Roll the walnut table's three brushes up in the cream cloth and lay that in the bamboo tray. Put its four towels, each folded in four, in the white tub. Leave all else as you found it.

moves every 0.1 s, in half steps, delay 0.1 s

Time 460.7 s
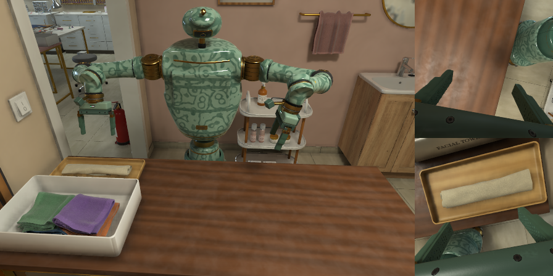C531 R391633483498597474400500506110e357594559 L562630464474596501506500600100e618592521

done
